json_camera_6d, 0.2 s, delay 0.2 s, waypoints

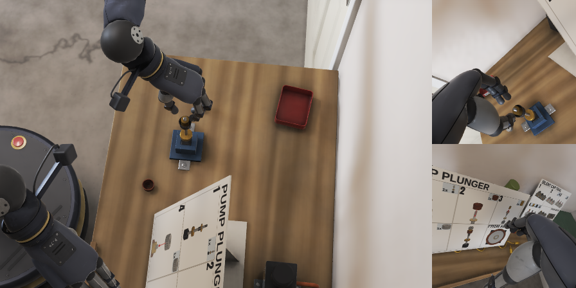R -201 192 1058, -1 40 92, 77 59 -25, 96, tips 15 -12 123, 21 106 124, 4 106 125, -13 107 122, -28 104 102. L -62 -64 1323, -1 39 92, -98 -19 7, 22, tips 15 -28 124, 24 -66 125, 6 -66 125, -10 -40 66, -21 -39 60. Base. Camera 1360, 1 -40 -92
{"right": {"position": [-0.201, 0.192, 1.058], "rotation": [0.643, -0.700, 0.311, 0.766, 0.593, -0.249], "gripper": 0.096, "thumb": [0.015, -0.012, 0.123], "index": [0.021, 0.106, 0.124], "middle": [0.004, 0.106, 0.125], "ring": [-0.013, 0.107, 0.122], "little": [-0.028, 0.104, 0.102]}, "left": {"position": [-0.062, -0.064, 1.323], "rotation": [-0.204, 0.900, -0.386, -0.979, -0.191, 0.072], "gripper": 0.022, "thumb": [0.015, -0.028, 0.124], "index": [0.024, -0.066, 0.125], "middle": [0.006, -0.066, 0.125], "ring": [-0.010, -0.040, 0.066], "little": [-0.021, -0.039, 0.060]}, "base": [0.000, 0.000, 0.000]}

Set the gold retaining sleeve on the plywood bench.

{"right": {"position": [-0.202, 0.191, 1.058], "rotation": [0.644, -0.700, 0.310, 0.765, 0.593, -0.250], "gripper": 0.096, "thumb": [0.015, -0.012, 0.123], "index": [0.021, 0.106, 0.124], "middle": [0.004, 0.106, 0.125], "ring": [-0.013, 0.107, 0.122], "little": [-0.028, 0.104, 0.102]}, "left": {"position": [-0.062, -0.061, 1.330], "rotation": [-0.206, 0.900, -0.385, -0.978, -0.194, 0.072], "gripper": 0.023, "thumb": [0.015, -0.028, 0.124], "index": [0.024, -0.066, 0.125], "middle": [0.006, -0.067, 0.125], "ring": [-0.010, -0.040, 0.066], "little": [-0.021, -0.039, 0.060]}, "base": [0.000, 0.000, -0.001]}
